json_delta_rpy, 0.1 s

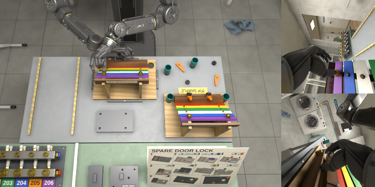R 417 19 73, 38 49 -78, -29 87 41, 29, tips 11 19 104, 20 61 105, 5 61 106, -8 34 56, -18 33 50. L 574 -105 242, 76 0 -64, -37 82 -44, 30, tips 13 -18 105, 20 -61 106, 5 -60 105, -9 -34 56, -18 -33 49. Base. Camera 1049 79 1246, -34 1 -94, 1 100 0

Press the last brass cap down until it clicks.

{"right": {"position": {"x": -0.4, "y": 0.0, "z": 0.2}, "grip": 0.65}, "left": {"position": {"x": 0.7, "y": -0.7, "z": -0.9}, "thumb": {"thumb_x": 0.0, "thumb_y": -0.1, "thumb_z": -1.1}}}
